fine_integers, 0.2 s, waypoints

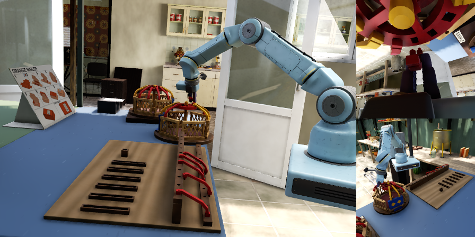R 650 -318 170, -3 -38 -92, 100 -8 0, 9. Base. Camera 188 1093 393, 35 -91 -21, -93 -37 7
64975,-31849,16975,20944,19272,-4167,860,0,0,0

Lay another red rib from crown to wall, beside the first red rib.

65032,-31985,16678,20990,19306,-4063,0,-16,-5,3
